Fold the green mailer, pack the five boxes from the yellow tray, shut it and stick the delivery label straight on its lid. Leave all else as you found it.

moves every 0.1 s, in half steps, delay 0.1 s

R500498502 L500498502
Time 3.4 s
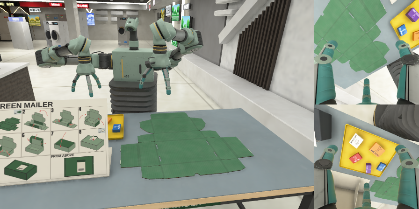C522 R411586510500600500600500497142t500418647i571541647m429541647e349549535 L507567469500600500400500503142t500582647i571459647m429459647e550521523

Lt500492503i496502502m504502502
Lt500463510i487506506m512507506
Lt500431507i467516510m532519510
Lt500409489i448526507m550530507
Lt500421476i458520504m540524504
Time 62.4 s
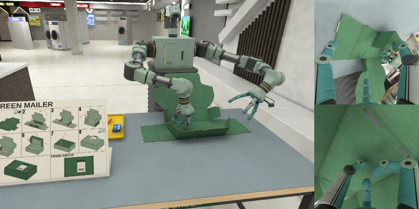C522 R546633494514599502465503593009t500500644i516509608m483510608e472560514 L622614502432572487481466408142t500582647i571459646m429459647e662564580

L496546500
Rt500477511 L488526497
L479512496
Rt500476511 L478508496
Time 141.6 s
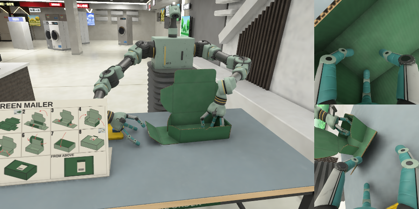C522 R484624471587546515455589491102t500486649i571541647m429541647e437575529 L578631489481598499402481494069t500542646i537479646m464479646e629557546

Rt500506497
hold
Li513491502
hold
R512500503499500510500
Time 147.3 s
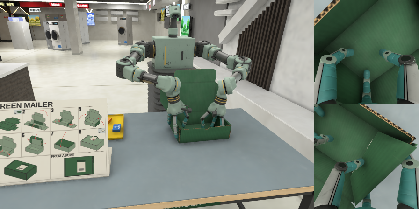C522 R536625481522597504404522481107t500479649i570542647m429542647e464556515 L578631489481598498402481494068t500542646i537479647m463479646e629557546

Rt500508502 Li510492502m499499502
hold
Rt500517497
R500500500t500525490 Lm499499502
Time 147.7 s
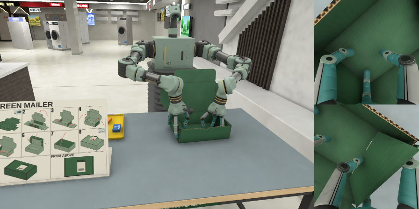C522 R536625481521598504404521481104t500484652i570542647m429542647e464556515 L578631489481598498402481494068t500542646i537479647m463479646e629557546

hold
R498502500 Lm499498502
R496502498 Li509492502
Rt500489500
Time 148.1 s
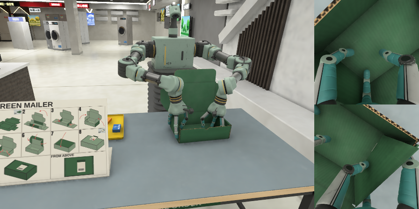C522 R536625481521598504404521481094t500499646i570542647m429542647e464556515 L578631489481598498402481494068t500542646i537479647m463479646e629557546

Rt500490499
Rt500490498
Rt500491499
Rt500496501 Lm500498502
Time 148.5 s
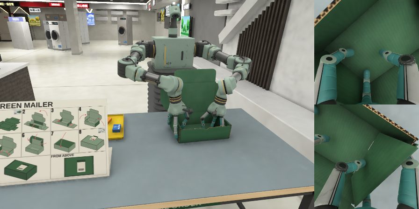C522 R535625481521598504404521481102t500486644i570541647m429541647e464556515 L578631489481598498402481494069t500542646i537479647m463479646e629557546

Rt500502504
Rt500510502
L500500500500500500500
hold
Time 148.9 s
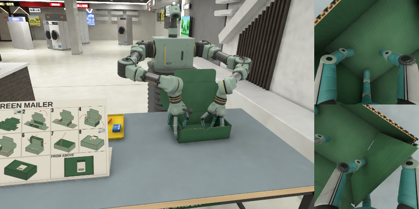C522 R535625481521598504404521481100t500490648i570541647m429541647e464556515 L578631489481598499402481494069t500542646i537479647m464479647e629557546

hold
L502502502i507494501
Li506496501m500499500
Li505497500
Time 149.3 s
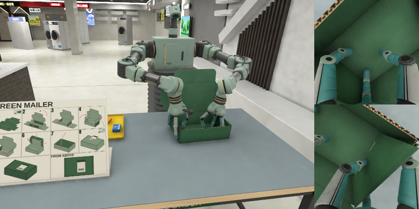C522 R535626481521598504404521481098t500491648i570541647m429541647e464556515 L578630489481598498402481494072t500542646i540476648m463478648e630557546

R498496504 L503514506500500504500m500499499
R499496508 L505530512501500506500i503498500m500499499
R499494508 L505536514i502499500
hold
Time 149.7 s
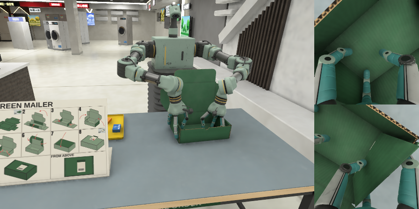C522 R535625482521598504404521481098t500492648i570541647m429541647e463556515 L578631489480598497402480494071t500542646i541477647m464480646e631558547

Li499498501
Li498499501
Li497499501
Li496499501
R500500500500500502500i496497500m504497500 L501532512i495499502m499496502
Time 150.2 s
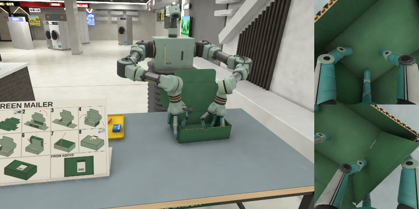C522 R535625482521598504404521481098t500492648i570541647m429541647e463556515 L578631489481598497402481493071t500542646i541478646m464480645e630557546

R501502494501500506500 Li494499502
R501502490501500508500 Li493499502
R501502486501500510500i497497500m504498500 Li492499501m499495502
R500504484501500512500i497497500m504497500 Li491499501
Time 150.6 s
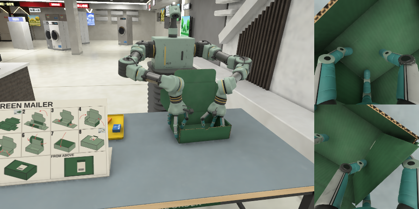C522 R535625481517598504403518481091t500492648i565538647m434538647e466555514 L578631489481598497402481494071t500542646i541478647m464480646e630557546

R501502486501500512500i497497500m504497500 Li490499501
R499502488503500512500i497498500m503498500 Lm499494503
R499500488503500510500i497498500m504498500 Li489500501
R499500488503498510500i497498500m504498500 Li488500501
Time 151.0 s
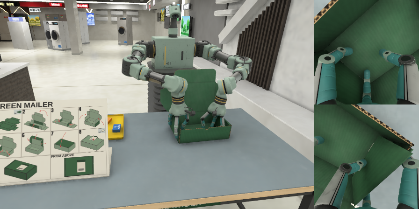C522 R535626479511599506402512481084t500491648i561535647m439536647e471554514 L578631489481598497402481494071t500542646i541478647m464481646e630557546

R497500488i497498500m504498500 Li487500500
R497498488503500506500i497498500m504497500 Li486500500m499493503
R495498488502500504500i497497500m504497500 Li485500499
R495496488502500504500i497497500m504497500 L501534512505502506500m498492502
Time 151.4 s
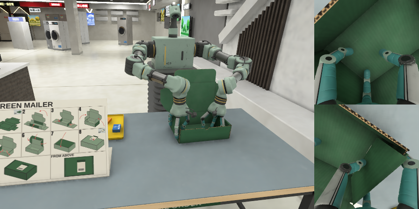C522 R535626477507599508402509481079t500490649i557533647m443533647e475553513 L578631489481598497402481494068t500542646i537479647m464481646e630557546

R495498488502500504500i497498500m504497500 Li488499499
R495496488502500504500i496498500m504498500 Lm497492503
R495496488502500504500i496498500m504498500 L501532510i495499501m497491503
R493496489502500504500i496498500m504497500 Li496499501m496491503
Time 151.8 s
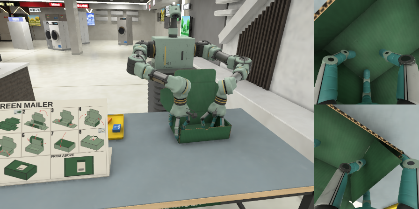C522 R534625476505599510402507481073t500488649i553531647m448530647e477552513 L578631490481598498402481493063t500542646i531479646m465480646e630557546

R493496489504500504500i496498500m504497500 Li498499501
R493496487i496497500m504497500 Li499499501
R493496487504500504500i496497500m504498500 Li500499501m495490503
R493496487i496497500m505498500 Li501498501
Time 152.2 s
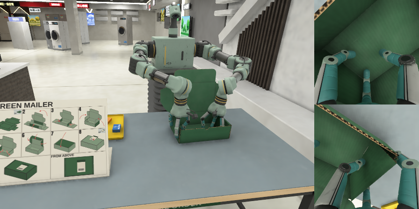C522 R534624474504599512402506481067t500487649i549528647m452528647e480551513 L578631490481598498402481493063t500542646i531479646m465480646e630557546

R493496487502500502500i496498500m505498500 Li502498501m494490503
R493496487502500502500i496498500m504497500 Li503498501
R491496487504500502500i496498500m504497500 Li504498502m493489503
R491496487504500500500i496497500m504497500 Li505498502m492489503
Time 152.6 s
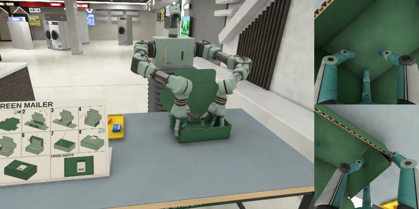C522 R534623473503599515402506480060t500487650i544526647m457525647e483551513 L578631490480598499402480493064t500542646i531479646m466480646e630557546

R491498487504500500500i496497500m504498500 Li506498502
R491498487i496497500m504498500 Li507498502m491489503
R491498487502500502500i496497500m504498500 Li508498502
R489498487504502502500i496497500m504497500 Li509498502m490488503
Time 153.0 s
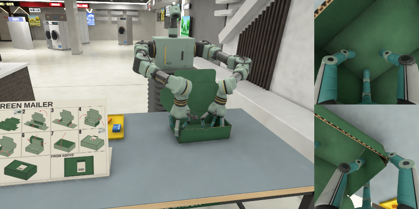C522 R533623471504598517402507480054t500486650i540523647m461522647e486551513 L578631490480598499402480493064t500542646i532479646m466480646e630558546

R488496485i496497500m504497500 Li510498502
R488498485504500502500i496497500m504497500 Li511498502m489488503
R488498485i495497500m504498500 Li512498502m488488503
R489498487i495497500m505498500
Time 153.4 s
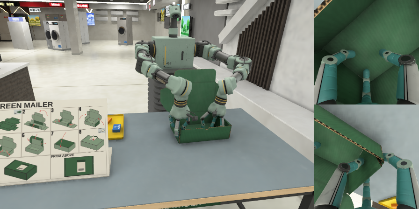C522 R533622470504598520402508481048t500484651i535520647m466520647e490551514 L578631490480598499402480493064t500542646i532479646m466480646e630558546

R489498487i495497500m505498500 Li513498502m487487503
R489500487498502500500i495497500m504497500 Li514498502m486487502
R487500487496502500500i495497500m504497500 Li515498502
R487502487i495497500m504497500 Li516498502m485487502
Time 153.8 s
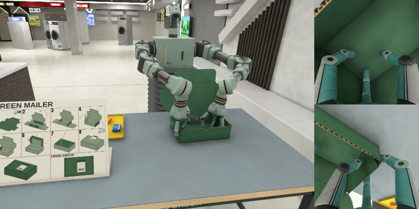C522 R533622469504598520402508481041t500484651i530518647m470517647e491551514 L578631490480598499402480493064t500542646i533480646m467480646e630558546

Ri495496500m501500500 Lm484487502
R489502491i495496500m499500500 Li515497502
R489502493i495496500 Li514496502m483486502
Ri494496499 L503524508m482486502
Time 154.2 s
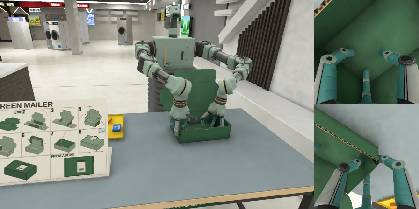C522 R532622468504598519402508481038t500483651i526516648m471517647e491551514 L578631490480598499402480493066t500542646i537481646m466480646e630558546

Ri493495499 L501490506i513495502
Ri493495499 L500452504500500504500m481486502
Ri494495499 L498414502503492506500i509495501
Ri494494499 L494388499507480505500i494500499m492493499
Ri494492499 L486402497515458507500i489502499m502502499
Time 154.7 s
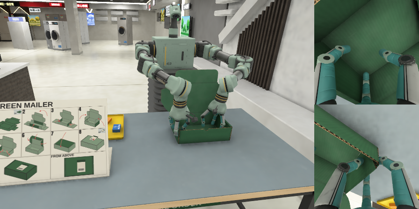C522 R532622466504598519402508481036t500484651i522518648m471517647e490551514 L578623489479598499403479491088t500542646i548476648m449467649e632551546

L481428494523438508500i489503499m512510499
Ri493491498 L481452492529426509500m514511499
Ri492490498 L481464492531422511500m511509499
L481470492531420511500
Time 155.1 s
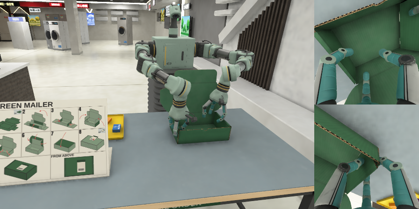C522 R531622466504598519402507481035t500484650i521518649m471517647e490551514 L575611488474596504414478455072t500542646i537478647m460476647e630547545

Ri492490497 L481472494531420511500
Ri491489497 L481472494531420509500
L479474494531420509500
L479474492531420509500
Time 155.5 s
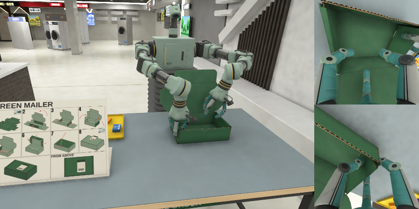C522 R531622466504598519402507481035t500484650i520518649m471517647e490551514 L572606487465593507446486417069t500542646i537479647m463479647e628548544

Ri491488497 L481474492531420509500
L481474494531420509500
Ri491488497 L481474496531418511500
Ri490488497 L481474496531418511500
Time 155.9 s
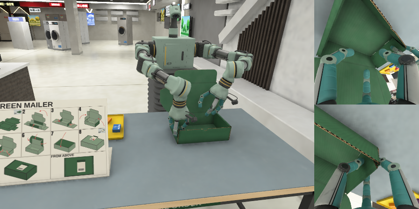C522 R531622466504598519402507481034t500484650i518517650m470517647e490551514 L569602485457590505491502400069t500542646i537479647m463479647e628549544

L481474494531418511500
Ri489487496 L481474494531420509500
Ri489486496 L481476494529426509500
Ri489486496 L488482497521448506500
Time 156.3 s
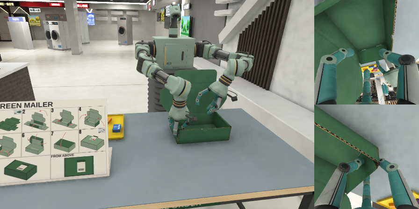C522 R531622466504598519402507481033t500484650i516517651m470517647e490551514 L565598484451587499537520409069t500542646i537479647m463479647e630551545

Ri489486496
Ri488485496
Rt500514494i487484492m507496498 L498496502
Rt500521489i478479485m516491494
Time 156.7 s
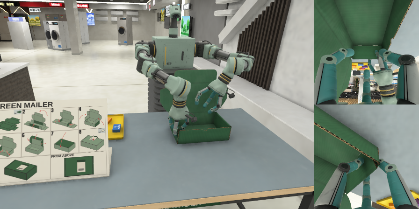C522 R531622466504598519402507481032t500484651i514517652m471517647e490551514 L564596483449586497552527419069t500542646i537479647m463479647e631551546

Rt500528484i471474476m524486489
Rt500529483i473474477
Ri480474482m512487493 L498498504
R497496510i488476487m505488496 L499496506
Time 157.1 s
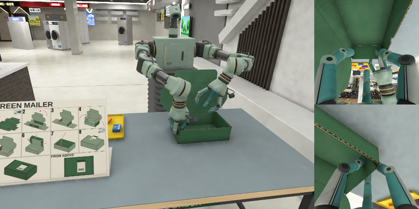C522 R531622466504598519402507481015t500487649i501514645m486513642e490551514 L564596483449586497551527419069t500542646i537479647m463479647e631551546

R497496512i490476489 L499496506
Ri491475489m504488497
hold
R498496504i492474488m503488496
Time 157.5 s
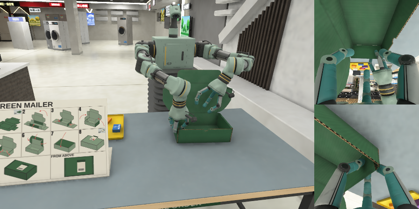C522 R531622467504598519402507481014t500487649i500513645m485512642e488551513 L564596483449586497551527419069t500542646i537479647m463479647e631551546

hold
Rt500528483i494473489m503487496 L498498504
Lt500499500
Rt500529483i495473489m502487496 Lt500493503i496502502m503502502
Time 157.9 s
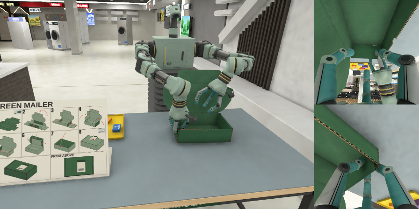C522 R531622467504598519402507481014t500487649i500513645m485511642e488551513 L564596484449586497551527419069t500542646i537479647m463479647e631551546

Lt500470503i489504506m510506506
Ri496473490m501487497 Lt500449497i483506508m515509508
Lt500437483i478508505m520512505
Rt500529482i497473491m500487497 Lt500453481i485505502m513508503
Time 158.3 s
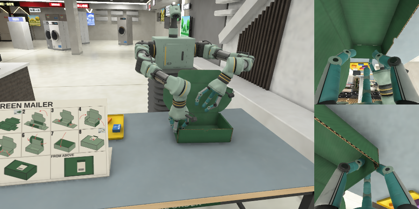C522 R531622467504598519402507481014t500486649i500512645m485511642e488551513 L564596484449586497551527419030t500504649i527482654m472484654e631551546

Li492503500
Rt500530482m499486497 Lt500494496i495502500m504503500
Lt500503503i496504497m505503496
Lt500515510i494507486m507504485
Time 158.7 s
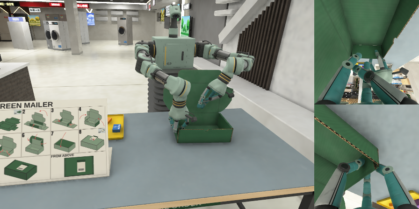C522 R531622467504598519402507481014t500486649i500512645m484510643e488551513 L564596484449586497551527419031t500470633i515486655m483491656e631551546

Lt500520511i497506467m503501467
Rt500530481i498474491 Lt500522510i506500459m498498459
Lt500520508i509496468m493495471
Lt500515507
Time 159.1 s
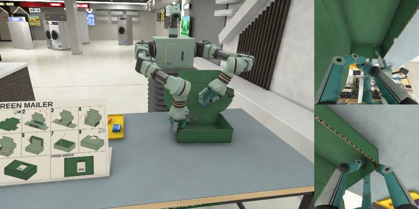C522 R531622467504598519402507481014t500486649i500512645m484510643e488551513 L564596484449586497551527419015t500484640i515494623m486495622e631551546

Lt500507502i503497496m497497493
Lt500503500i501499497
R495496507 L496498502m499499497
R481496510500498500500 L477498508500498500500i500500498e487512495
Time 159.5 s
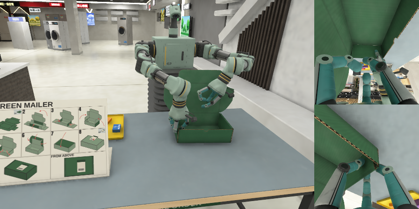C522 R531622467504598519402507481013t500486649i500512645m484510643e488551513 L564596484449586497551527419010t500498646i516490610m484491610e631551546

R463496514500496500500t500531480i498474492 L451500515500494502500e479522490
R438498518500492500500 L418502522502490504500e469528487
R420496524500490500500 L394504527502486504500e458528482
R408496527500490500500 L378506530503484506500e450528479
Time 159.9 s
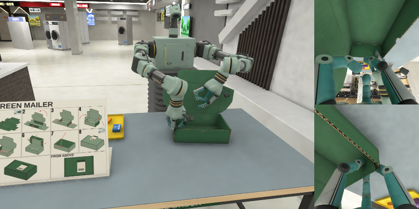C522 R525622469503598519403507478013t500486649i499511645m483508643e477549513 L555597486448585496554529421010t500500647i516490608m484490608e627555544

R406496528500488500500 L372506531503484506500
R407498530500488500500 L374506531503484506500
R407498530500488502500 L374504531503482506500
R407498530500488502500 L376504531501482506500
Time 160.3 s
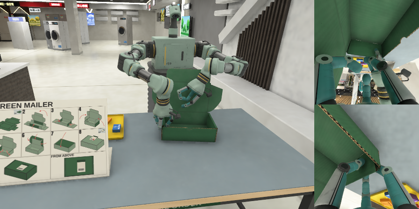C522 R509622473503598519405508471013t500486649i498511645m482507642e459548515 L534598490446584492560532427010t500500647i516490608m484490608e617559540

R410498527500488502500 L378506530501484506500
R422496524500488500500 L396504525501486506500
R438496520500490502500 L418502520501488506500
R463496514 L451500513
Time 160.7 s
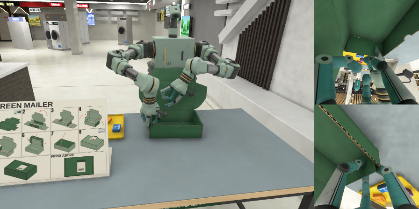C522 R493622477501598519407508465013t500486649i498511645m482507642e447546519 L514599494445582487566534433010t500500647i516490608m484490608e605562537

hold
hold
L502498502500500500500
Ri501475493m502490497
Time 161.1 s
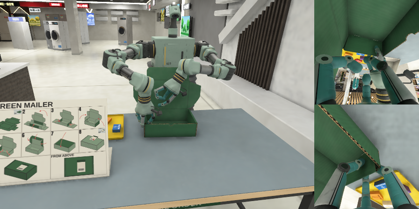C522 R490622478500598519407507463013t500487649i498511645m482507642e445546519 L509600495444582486567535435010t500500647i516490608m484490608e603563537

hold
hold
hold
R502496500 L504496502
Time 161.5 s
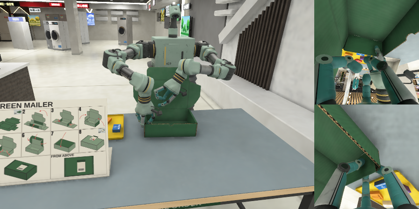C522 R490622478500598519407507463013t500487649i498511645m482507642e445546519 L509600495444582486567535435010t500500647i516490608m484490608e603562537

hold
hold
hold
hold
R506496497500492500500 L490502497500496502500
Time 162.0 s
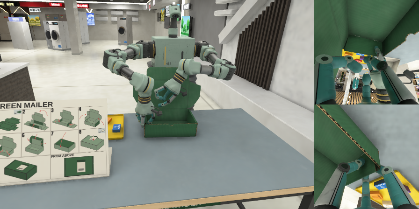C522 R490622478500598519407507463013t500487649i498511645m482507642e445546519 L509600495444582486567535435010t500500647i516490608m484490608e603562537

R509496493500484500500 L477506492503490506500
R513496491500478500500 L467512487503486508500
R513496491500476502500 L464512484503484508500
R513496491498476502500 L462512484503484506500
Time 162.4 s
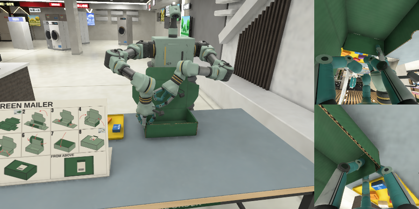C522 R492622476499598519412508454013t500487649i498511645m482507642e449545518 L504602493442580484570538440010t500500647i516490608m484490608e599565537

R511496491498478502500 L464512486503486506500
R509496493498484500500 L475506492
L490502497500494504500
hold
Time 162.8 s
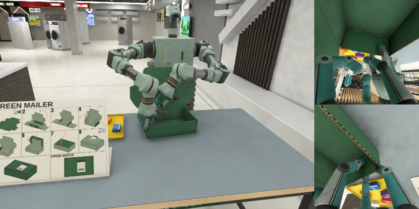C522 R493622474497598519417508445013t500487649i498511645m482507642e452545517 L499603490442579482573541445010t500500647i516490608m484490608e594567537

R502496504500498502500
hold
hold
hold
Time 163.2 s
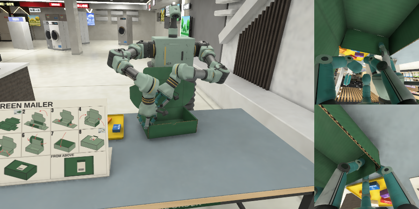C522 R493622474496598519417507445013t500487649i498511645m482507642e452545517 L499603490441579481573542446010t500500647i516490608m484490608e594567537

Rt499531481m503490497 L462516500502494500500
L427534497506486501500
L421548496
Rt499531481 L445548496
Rt499531481 L476538498
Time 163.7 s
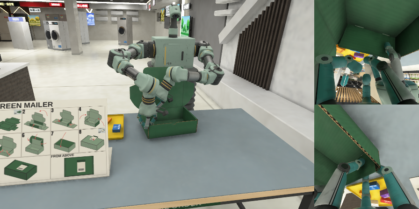C522 R493622475496598519417507445013t500487649i498511645m482507643e452545517 L489609489442579480576543451010t500500647i516490608m484490608e583571537

Rt499531481 L494526503
Rt499531481 L502520504t500502501
Rt499530481 L503522506
R502494502t499530481m504490496 L503526506t500506504
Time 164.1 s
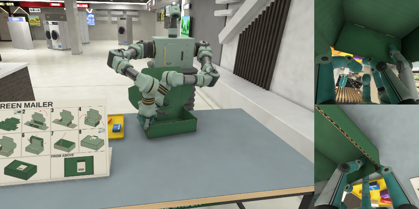C522 R493622475496598519417507445013t500487649i498511645m482507643e452545517 L487613489442578479576543451013t500495643i516490608m484490608e582573538

Rt499530481 L501528508
Rt499530481 L501532508
Rt499530481 L501534510t500513507
Rt499530481 L501538510t500515508
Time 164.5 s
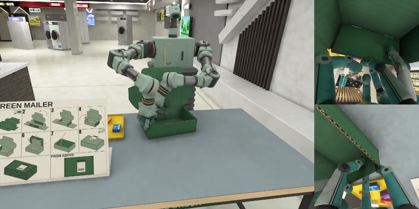C522 R493623475496598519417507445013t500487649i499511645m482507643e452545517 L488615488441578478576543451016t500489641i516490608m484490608e582574538

Rt499530481 L499542512t500517509
Rt499530481 Lt500519511
Rt499529481
Rt499529482 Lt500522513
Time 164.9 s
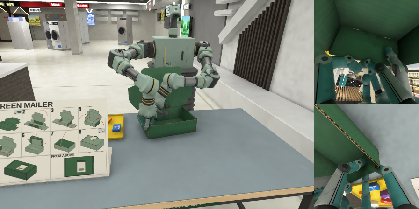C522 R493623475496598519417507445011t500488648i499511645m483507643e452545517 L488616488441578478575543451018t500486637i516490608m484490608e582575539

Rt499529482 Lt500525514
Rt499528482 Lt500527515
Rt499528482 Lt500529516
Rt499528482 Lt500531516
